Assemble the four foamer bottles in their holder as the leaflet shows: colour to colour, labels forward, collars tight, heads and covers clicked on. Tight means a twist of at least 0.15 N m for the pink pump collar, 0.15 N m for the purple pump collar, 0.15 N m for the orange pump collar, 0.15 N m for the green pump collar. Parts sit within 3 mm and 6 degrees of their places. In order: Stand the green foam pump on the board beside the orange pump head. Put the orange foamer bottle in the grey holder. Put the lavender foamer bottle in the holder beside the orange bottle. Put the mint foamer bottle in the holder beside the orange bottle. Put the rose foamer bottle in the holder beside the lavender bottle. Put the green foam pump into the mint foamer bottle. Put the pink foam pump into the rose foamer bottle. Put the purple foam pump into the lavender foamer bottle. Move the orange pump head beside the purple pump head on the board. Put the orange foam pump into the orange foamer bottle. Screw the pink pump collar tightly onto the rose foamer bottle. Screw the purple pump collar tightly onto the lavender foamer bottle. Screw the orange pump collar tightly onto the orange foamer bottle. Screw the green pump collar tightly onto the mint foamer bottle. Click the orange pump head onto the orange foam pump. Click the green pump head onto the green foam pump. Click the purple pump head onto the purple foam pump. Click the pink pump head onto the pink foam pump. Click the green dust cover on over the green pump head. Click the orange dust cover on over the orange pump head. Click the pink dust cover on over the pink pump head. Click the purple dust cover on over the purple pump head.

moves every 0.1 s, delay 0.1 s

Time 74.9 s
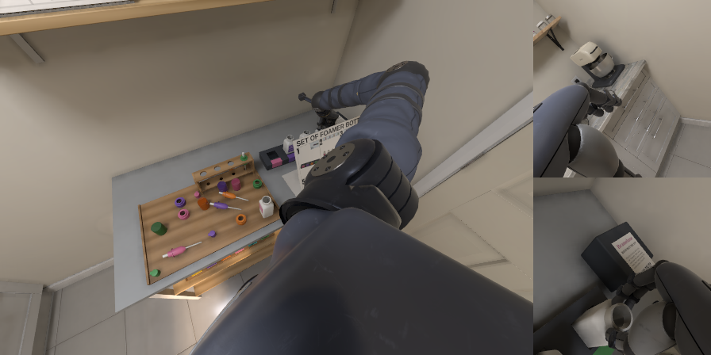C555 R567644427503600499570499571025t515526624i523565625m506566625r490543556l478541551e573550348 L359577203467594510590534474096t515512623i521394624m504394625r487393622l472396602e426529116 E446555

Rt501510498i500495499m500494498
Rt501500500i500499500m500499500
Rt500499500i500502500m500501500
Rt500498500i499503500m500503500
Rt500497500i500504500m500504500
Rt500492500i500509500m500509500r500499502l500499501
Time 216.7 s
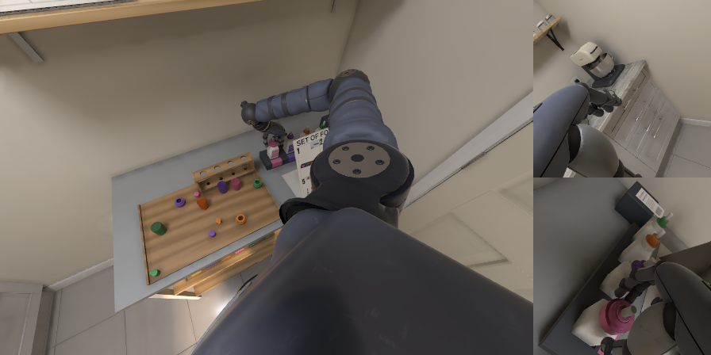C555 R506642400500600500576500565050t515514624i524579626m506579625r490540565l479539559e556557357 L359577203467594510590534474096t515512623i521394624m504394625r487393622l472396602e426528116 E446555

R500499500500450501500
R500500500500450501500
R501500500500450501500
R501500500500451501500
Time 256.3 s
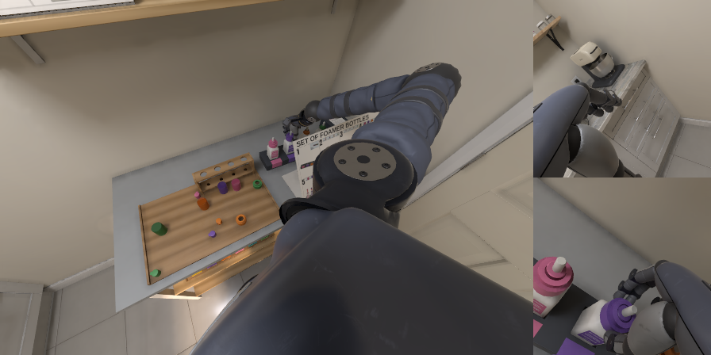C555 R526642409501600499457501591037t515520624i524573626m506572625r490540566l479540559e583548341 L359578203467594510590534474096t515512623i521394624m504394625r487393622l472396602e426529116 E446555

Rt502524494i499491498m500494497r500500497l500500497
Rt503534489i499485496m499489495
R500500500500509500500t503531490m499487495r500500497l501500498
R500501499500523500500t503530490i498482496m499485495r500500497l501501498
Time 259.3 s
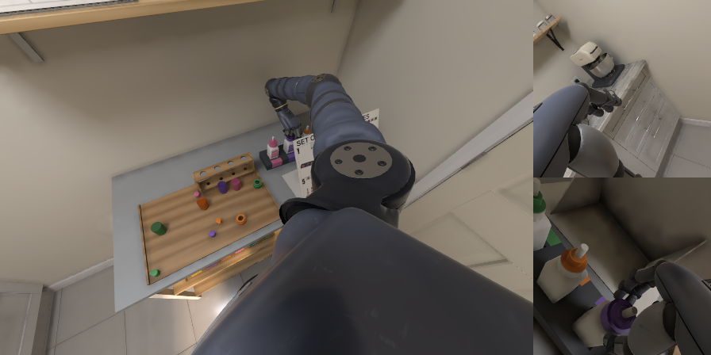C555 R526642409500600499571499430044t514518624i524577625m506576625r490543556l478541552e535562361 L359577203467594510590534474096t515512623i521394624m504394625r487393622l472396602e426529116 E446555

Rt501496500r500499505l500499503
Rr500499503l501498503
Rr499501505l501499504
R500500500501489500500l501499504
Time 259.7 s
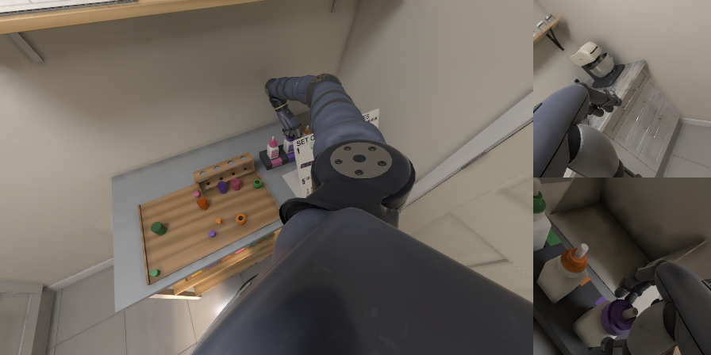C555 R526642409500600499571499430051t515514624i524579625m506579625r490541561l479539556e535562361 L359577203467594510590534474096t515512623i521394624m504394625r487393622l472396602e426529116 E446555

R500500500501468500500r500501503
R501499500500454500500m501500500r500500502l500500502e527482498
R501499499500449500500
R500500499500449500500
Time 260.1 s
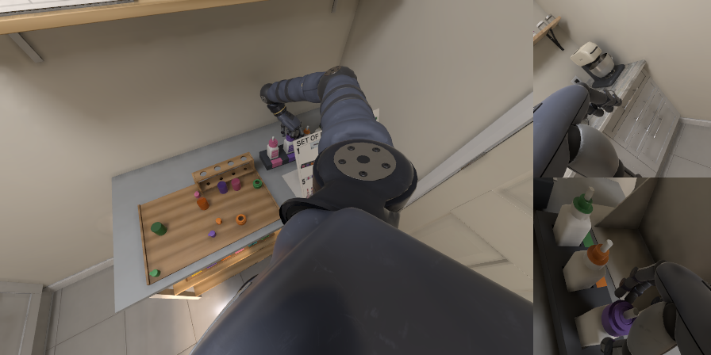C555 R527642409500600500599500483051t515514624i524579625m506579625r490541565l479539559e546556360 L359577203467594510590534474096t515512623i521394624m504394625r487393622l472396602e426529116 E446555

R500500499500449500500r500499501
R500500499500449500500
R500500500501449501500
R500500500501449501500
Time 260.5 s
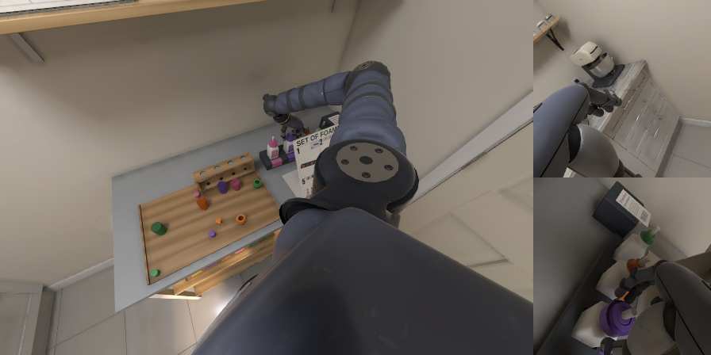C555 R527642409500600500581500558051t515514624i524579625m507579625r490540566l478539560e562553354 L359577203467594510590534474096t515512623i521394624m504394625r487393622l472396602e426529116 E446555

R500500499500450501500
R500499499500450501500
R500499500500449501500
R501500501500451501500e526495479
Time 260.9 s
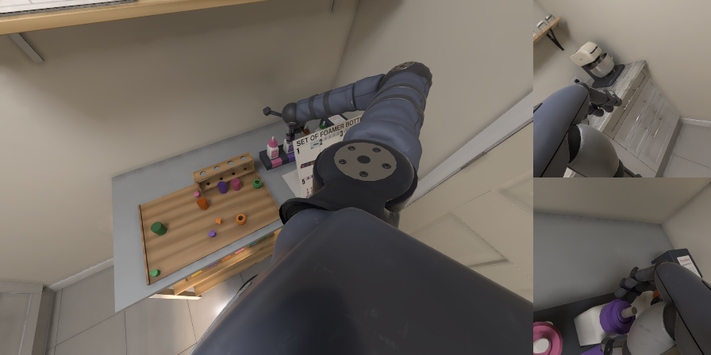C555 R526642409500600500527500596051t515514624i524579625m507579625r490540566l478539560e574550347 L359577203467594510590534474096t515512623i521394624m504394625r487393622l472396602e426529116 E446555

R501500501500457501500
R502500501500462501500
R501499502500476501500
R501499502501492501500
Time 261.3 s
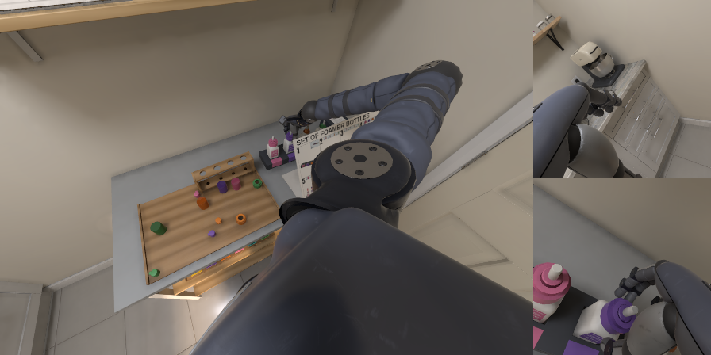C555 R526641409500600499463501593051t515514624i524579625m507579625r490540566l478539560e583547341 L359576203467594510590534474096t515512623i521394624m504394625r487393622l472396602e426528116 E446555

hold
hold
R500500501t500504500i500496500m500496500
Rt500512500i500489500m500489500
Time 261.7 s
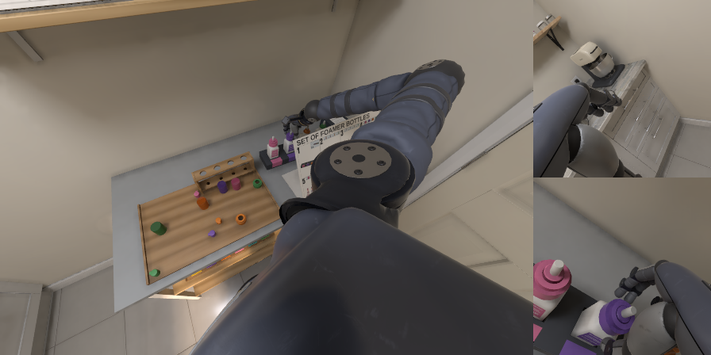C555 R526641409500600500462500593049t515514624i524579626m507579625r490540566l478539560e583547340 L359576203467594510590534474096t515512623i521394624m504394625r487393622l472396602e427528116 E446555

Rt500507499i499496499m500497499l500500499
Rt500501500i500498500m500498500l501500500
Rt500505499i499496499m499496499
Rt501517496i499488498m499489497r500500498l501500498
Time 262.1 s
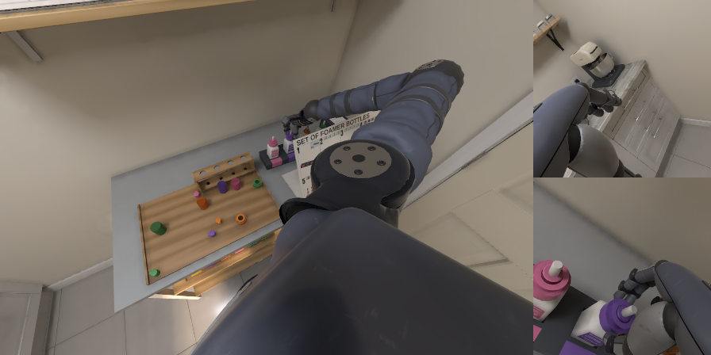C555 R526641409500600500463500593038t515520624i524573625m507573625r490540566l479539560e583547340 L359576203467594510590534474096t515512623i521394624m504394625r487393622l472396602e426529116 E446555

Rt502530491i498484496m499485495r500500497
Rt503532490i498484496m500485495l501500497
R500500500500502500500i498484496r500500497l501500497
R500500499499515500500t503531490m500485495r500500497
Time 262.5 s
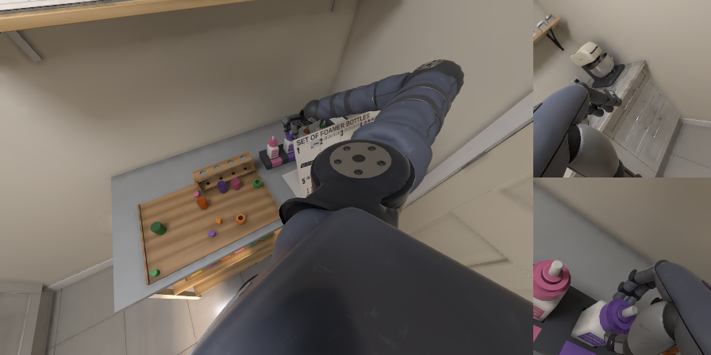C555 R526641409499600500464500593033t515522624i523571625m506570625r490540563l479539556e583547340 L359576203467594510590534474096t515512623i521394624m504394625r487393622l472396602e426529116 E446555

R500500499499531500500t503530490m500486495l500500498
R500500500500541500500t503527492i499486497m500487496r500500497l500500498
R499500500500547499500t502525493m500488496l500500498
R499500500500551499500t502524493i498487497r500501497l500501498
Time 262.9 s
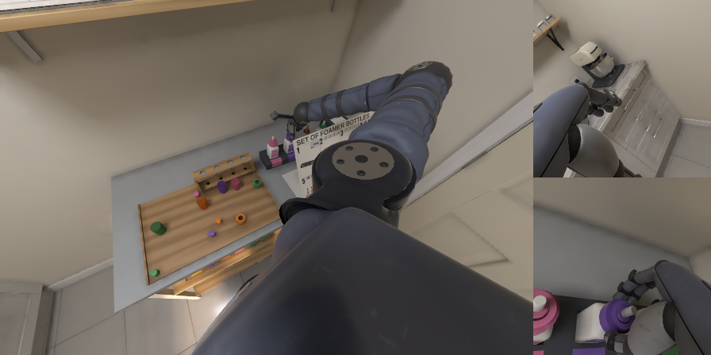C555 R526641409499600500520501598033t515522624i525571625m506571625r490540559l479539554e577549345 L359576203467594510590534474096t515512623i521394624m504394625r487393622l472396602e426529116 E446555

R499500501500552499500t502522494i498489497m499489497l500501498
R500500500499552499500t503520495m499490497e462506524
R500500500499553499500i498490498r500501499l500501499
R500500501499553499500t503519495m500491497
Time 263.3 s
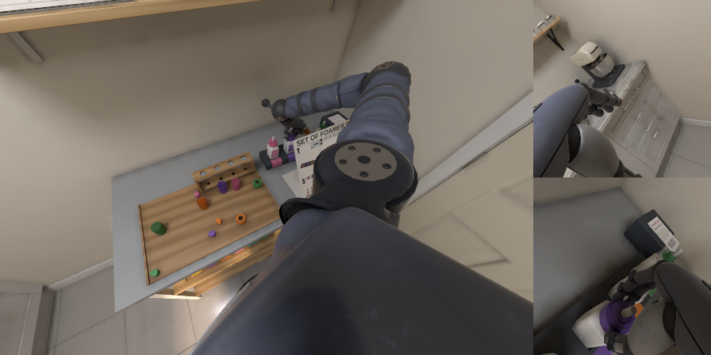C555 R527641410499600501584500554034t515522624i524571625m506570625r490541557l479540552e562553354 L359577203467594510590534474096t515512623i521394624m504394625r487393622l472396602e426529116 E446555

R500501499498552499500t502520495r500501499l500501499
R499500499499552500500
R499501499499553500500t502522494i499488497m500489497r499501499e462509510
R500500500499553500500
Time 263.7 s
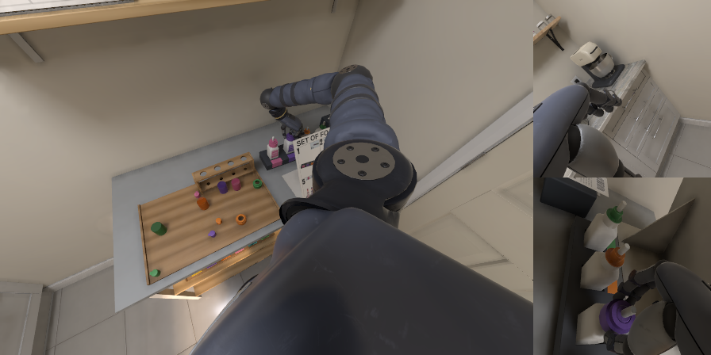C555 R527642409499600500597501477034t515522624i524571625m506571625r490542556l478541551e546557359 L359577203467594510590534474096t515512623i521394624m504394625r487393622l472396602e426529116 E446555

R499500501500552500500
R499501500499543500500
R500500500499523500500
hold
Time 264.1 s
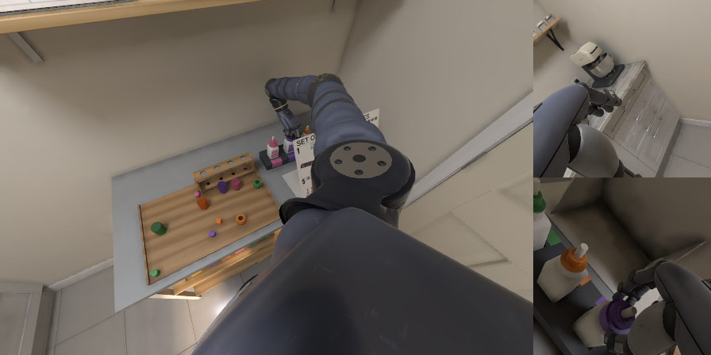C555 R526642409500600499567500426034t515522624i524571625m506571625r490542556l478541551e535563360 L359577203467594510590534474096t515512623i521394624m504394625r487393622l472396602e426529116 E446555

hold
Rt502519496i498490498m500491497r500501500
Rt501508499i499496499m500496499
Rt500499500i500501500m500501500r500499500
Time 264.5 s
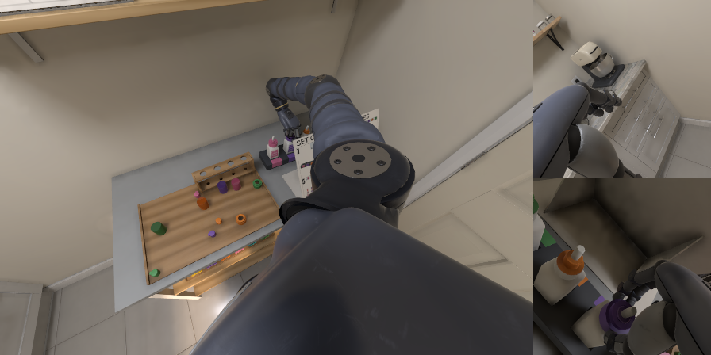C555 R527642409500600499567500426034t515521624i524571625m506571625r490543556l478541551e535563361 L359577203467594510590534474096t515512623i521394624m504394625r487393622l472396602e426529116 E446555

Rt500499500i500502500m500502500r500499500
Rt500498500i500503500m500503500
Rt500497500i500504500m500504500
Rt500494500i500506500m500507500r500500503l500500502
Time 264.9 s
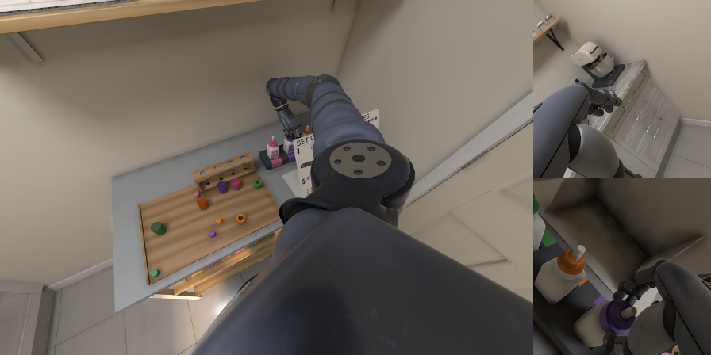C555 R526642409500600499567500426040t515519624i524575625m506574625r490542556l478541551e535563361 L359577203467594510590534474096t515512623i521394624m504394625r487393622l472396602e426529116 E446555

Rt500495500r500499504l500499503
Rr500497505l501498506
Rr500499506l500499503
R500500500500499500500
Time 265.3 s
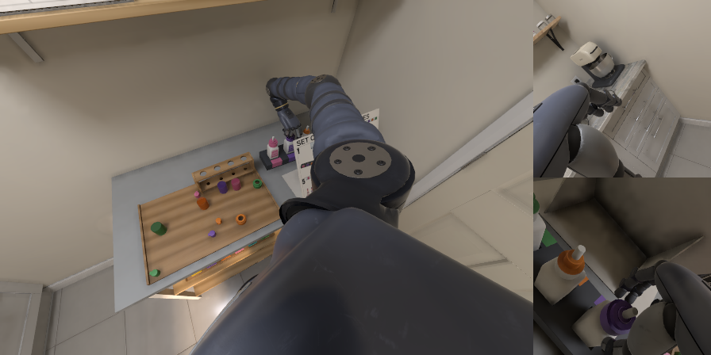C555 R527642409499600499567500426050t515514624i524579625m506580625r490539562l478540556e535563361 L359577203467594510590534474096t515512623i521394624m504394625r487393622l472396602e426529116 E446555

R500500500500484500500m501500500r500501503l500500502
R500500500501466500500r500500502e520484500
R501500500501456500500
R501499499500453500500r500500501l501500502
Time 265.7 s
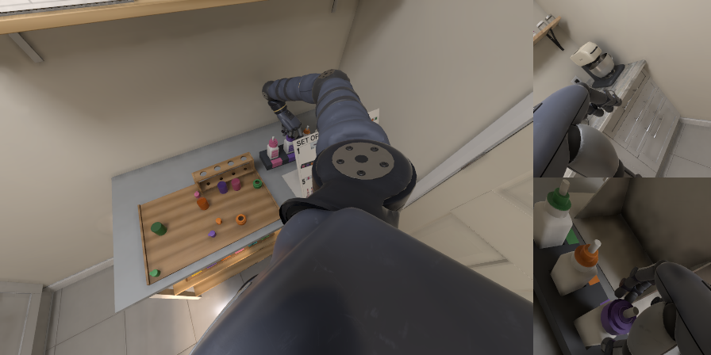C555 R527642409500600500592500461051t515514624i524579625m507580625r490540565l478540558e542558360 L359577203467594510590534474096t515512623i521394624m504394625r487393622l472396602e426529116 E446555

R500499499500453500500
R500500500500454500500
R499501500500454500500
R499500500500454501500
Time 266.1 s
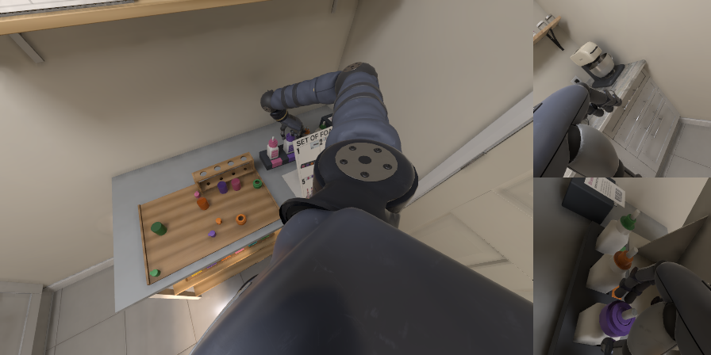C555 R527642409500600499597500523051t515514624i524579625m507580625r490540566l479540559e552555358 L359577203467594510590534474096t515512623i521394624m504394625r487393622l472396602e426529116 E446555

R500500499501454501500
R501500499501454500500
R501500499500454500500
R500500500500454501500
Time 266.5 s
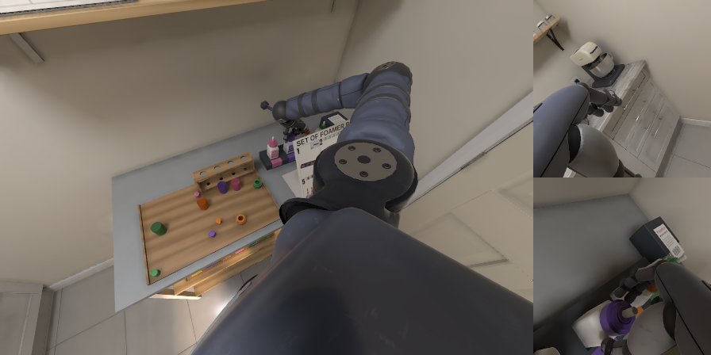C555 R526642409500600500551500586051t515514624i524579625m507580625r490540566l479540559e571551350 L359577203467594510590534474096t515512623i521394624m504394625r487393622l472396602e426529116 E446555

R500500501500453501500
R501500501500454501500e525494480
R501500500500459501500
R501500500500465501500
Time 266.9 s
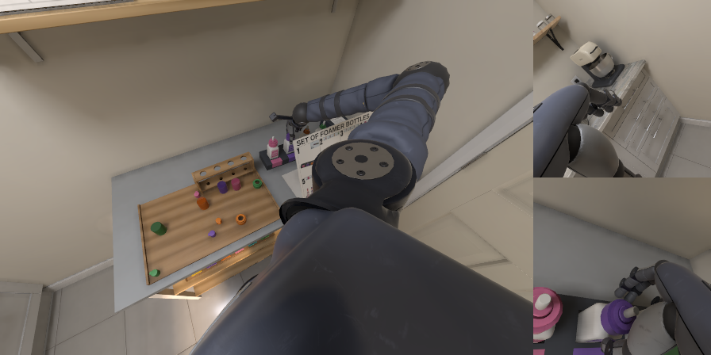C555 R526641409501600499485501599051t515514624i524579625m507580625r490540566l479540559e581548342 L359577203467594510590534474096t515512623i521394624m504394625r487393622l472396602e426529116 E446555

R501500501500469501500
R501499502500481501500
R501499502501493501500
hold
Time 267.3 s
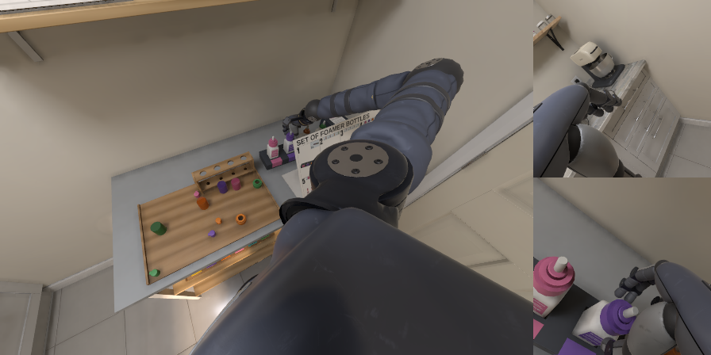C555 R526641409500600500456500590051t515514624i524579625m507580625r490540566l479540559e582546341 L359576203467594510590534474096t515512623i521394624m504394625r487393622l472396602e427528116 E446555

hold
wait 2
Rt500508500i500492500m500492500
Rt500503500i500499500m500499500
Rt501513498i499494499m499494498r500500498l500500499
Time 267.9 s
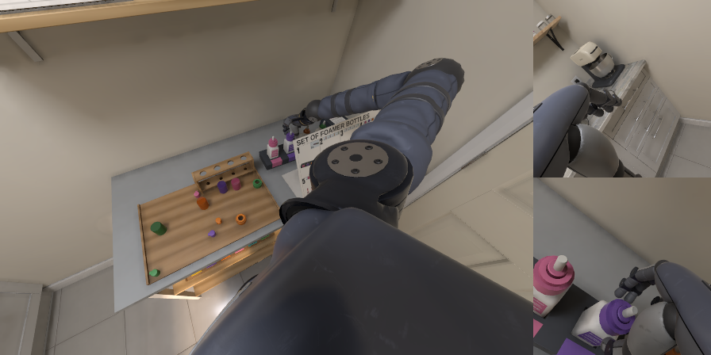C555 R526641409500600500456500590043t515517624i524575625m507576625r490540566l479540559e582546341 L359576203467594510590534474096t515512623i521394624m504394625r487393622l472396602e426528116 E446555

Rt500504500i500495500m500495500r500500501l500499501
Rt500503500i500495500m500495500r500500501
Rt500504500i500499500m500499500r500500501l500500501
Rt502519496i499495499m500496498r500500497l500501498
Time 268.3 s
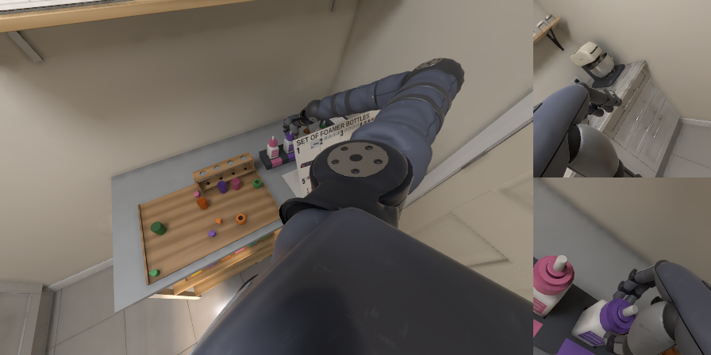C555 R526641409500600500456500590037t515520624i524572625m506572625r490540566l479539560e582546341 L359576203467594510590534474096t515512623i521394624m504394625r487393622l472396602e426529116 E446555

Rt503530491i498489497m499490496l501500497
R500500500499506500500t503530489i498486496m499487495r500500497l501500497
R500500500499519500500t503530490i498483496m499484495r500500497l501501497
R499500500500529499500r500500497l501501498
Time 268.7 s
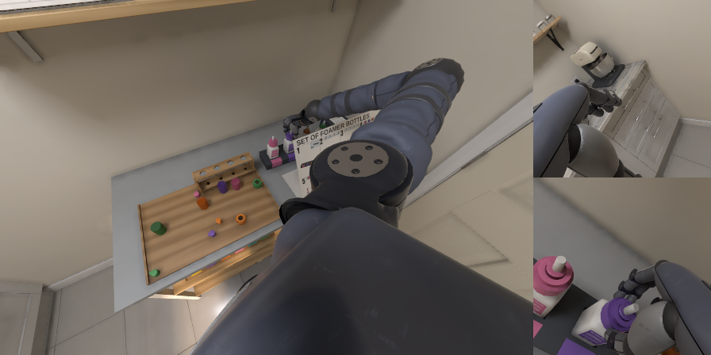C555 R527641409499600499463501593034t515525624i523573625m506574625r490540563l479539557e582547341 L359576203467594510590534474096t515512623i521394624m504394625r487393622l472396602e426529116 E446555

R499500500500535499500m500484495r500500497l500500498
R499501500500543500500r500500497l500500498
R500501501500550500500t502528491i499485497m500486496l500500498
R500500501500552499500t502526491i499486497m500487496r500501497l500501498
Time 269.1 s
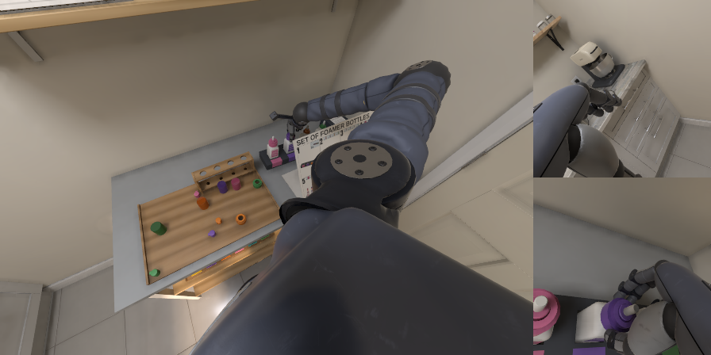C555 R526641409499600499521501598033t515524624i523572625m506573625r490540560l479540554e575550347 L359576203467594510590534474096t515512623i521394624m504394625r487393622l472396602e426529116 E446555

R500501500499553499500t502525492i499487497l500501498e463509524
R499501500499553499500t502524493m500488496
R499501500499552499500t503523493i498488497r500501499l500501499
R500501500499552499500l500501499e460508516
